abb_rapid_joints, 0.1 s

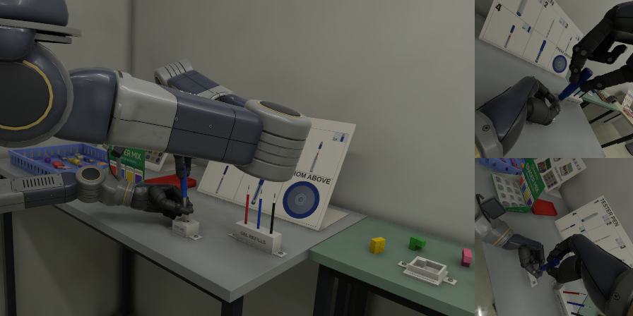R joints 22 81 -80 94 58 -70 31, 520 15 1009, 6 -6 -100, 76 65 1, 6, tips 15 35 124, 24 55 125, 5 57 125, -10 43 56, -22 42 51. L joints 57 16 -74 89 76 -32 18, 527 -2 918, 11 -96 -26, -99 -11 0, 0, tips 17 -41 122, 17 -50 124, 6 -45 63, -10 -43 56, -22 -42 51. Torso joints 590. Base. Camera -84 -656 1248, 75 63 -22, 66 -75 8
T_ROB_R: MoveAbsJ [21.8,80.9,-80.1,94.0,58.3,-70.1,30.6], vmax, fine, tool0;
T_ROB_R: g_MoveTo 5.7;
T_ROB_R: Set_thumb [15.3,35.4,124.1];
T_ROB_R: Set_index [24.0,55.1,125.3];
T_ROB_R: Set_middle [5.5,57.1,125.2];
T_ROB_R: Set_ring [-10.3,43.2,55.5];
T_ROB_R: Set_little [-21.9,41.6,50.8];
T_ROB_L: MoveAbsJ [56.8,15.9,-74.0,89.2,76.1,-31.8,17.8], vmax, fine, tool0;
T_ROB_L: g_MoveTo 0.0;
T_ROB_L: Set_thumb [16.6,-41.1,121.7];
T_ROB_L: Set_index [17.4,-49.6,123.6];
T_ROB_L: Set_middle [6.4,-44.6,63.3];
T_ROB_L: Set_ring [-10.0,-43.2,55.7];
T_ROB_L: Set_little [-22.0,-42.0,50.8];
Set_torso [590.3];
Set_base [0.0,0.0,0.0];

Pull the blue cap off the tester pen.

T_ROB_R: MoveAbsJ [21.1,82.3,-78.7,93.7,59.6,-71.6,30.6], vmax, fine, tool0;
T_ROB_R: g_MoveTo 0.0;
T_ROB_R: Set_thumb [16.3,54.4,117.1];
T_ROB_R: Set_index [21.6,46.0,121.6];
T_ROB_R: Set_middle [5.2,47.5,120.5];
T_ROB_R: Set_ring [-10.5,43.6,55.3];
T_ROB_R: Set_little [-21.4,41.6,50.8];
T_ROB_L: MoveAbsJ [58.7,15.5,-73.8,89.2,77.0,-33.0,16.3], vmax, fine, tool0;
T_ROB_L: Set_thumb [19.9,-70.8,105.2];
T_ROB_L: Set_index [24.6,-17.9,103.1];
T_ROB_L: Set_middle [6.4,-44.6,63.1];
T_ROB_L: Set_ring [-10.1,-43.5,55.6];
T_ROB_L: Set_little [-21.5,-41.5,51.1];
Set_base [0.0,-0.1,0.0];
